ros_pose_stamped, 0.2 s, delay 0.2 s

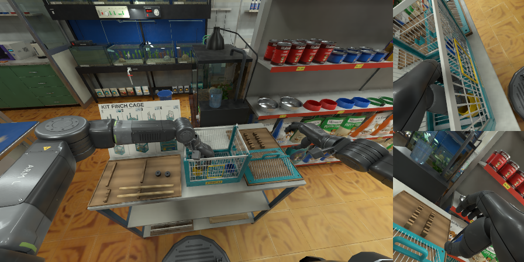R 435 -459 209, 47 1 -88, 88 3 47, 60, tips 15 9 124, 21 84 126, 4 84 126, -12 84 122, -28 87 109. L 389 -61 110, -15 18 -97, -21 96 21, 0, tips 14 -39 124, 23 -50 125, 6 -52 125, -10 -42 58, -22 -41 52. Base. Head -5 43. Camera 74 -10 628, 73 -6 -68, -9 -100 0
right_pose: {position: {x: 0.4351, y: -0.4590, z: 0.2086}, orientation: {x: 0.675, y: 0.697, z: 0.171, w: 0.169}}
right_gripper: {position: 0.0602}
right_thumb: {thumb_x: 0.0150, thumb_y: 0.0092, thumb_z: 0.1243}
right_index: {index_x: 0.0209, index_y: 0.0844, index_z: 0.1256}
right_middle: {middle_x: 0.0041, middle_y: 0.0845, middle_z: 0.1256}
right_ring: {ring_x: -0.0123, ring_y: 0.0844, ring_z: 0.1217}
right_little: {little_x: -0.0275, little_y: 0.0869, little_z: 0.1087}
left_pose: {position: {x: 0.3893, y: -0.0613, z: 0.1096}, orientation: {x: 0.110, y: -0.987, z: -0.098, w: 0.063}}
left_gripper: {position: 0.0000}
left_thumb: {thumb_x: 0.0142, thumb_y: -0.0386, thumb_z: 0.1241}
left_index: {index_x: 0.0235, index_y: -0.0504, index_z: 0.1249}
left_middle: {middle_x: 0.0056, middle_y: -0.0518, middle_z: 0.1250}
left_ring: {ring_x: -0.0097, ring_y: -0.0420, ring_z: 0.0578}
left_little: {little_x: -0.0217, little_y: -0.0413, little_z: 0.0522}
base: {forward: 0.0000, left: 0.0000, turn_left: 0.000}
head: {pan: -0.086, tilt: 0.751}

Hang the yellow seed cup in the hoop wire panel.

right_pose: {position: {x: 0.4352, y: -0.4592, z: 0.2086}, orientation: {x: 0.675, y: 0.697, z: 0.172, w: 0.169}}
right_gripper: {position: 0.0598}
right_thumb: {thumb_x: 0.0152, thumb_y: 0.0096, thumb_z: 0.1243}
right_index: {index_x: 0.0209, index_y: 0.0846, index_z: 0.1256}
right_middle: {middle_x: 0.0041, middle_y: 0.0846, middle_z: 0.1256}
right_ring: {ring_x: -0.0123, ring_y: 0.0846, ring_z: 0.1217}
right_little: {little_x: -0.0274, little_y: 0.0870, little_z: 0.1087}
left_pose: {position: {x: 0.3890, y: -0.0612, z: 0.1077}, orientation: {x: 0.110, y: -0.987, z: -0.098, w: 0.062}}
left_gripper: {position: 0.0006}
left_thumb: {thumb_x: 0.0142, thumb_y: -0.0374, thumb_z: 0.1242}
left_index: {index_x: 0.0234, index_y: -0.0514, index_z: 0.1250}
left_middle: {middle_x: 0.0057, middle_y: -0.0527, middle_z: 0.1250}
left_ring: {ring_x: -0.0098, ring_y: -0.0421, ring_z: 0.0577}
left_little: {little_x: -0.0212, little_y: -0.0408, little_z: 0.0524}
head: {pan: -0.085, tilt: 0.749}
